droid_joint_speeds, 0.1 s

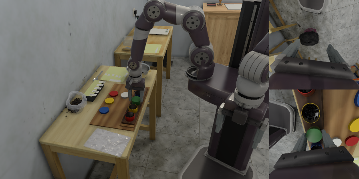R joints 64 19 45 102 0 14 89, 199 -467 52, 0 -1 -100, 45 -89 1, 52. L joints -16 4 24 97 0 56 16, 404 90 280, 0 0 -100, 0 100 0, 94. Torso joints 619. Base. Camera 934 162 755, -63 -55 -55, -63 77 -4

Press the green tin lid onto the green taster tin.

[-0.01, 0.02, -0.02, -0.02, 0.02, 0.05, 0.00, 0.34, 0.00, 0.00, 0.00, 0.00, 0.00, 0.00, 0.00, 0.00, 0.000, 0.000, 0.000, 0.00]
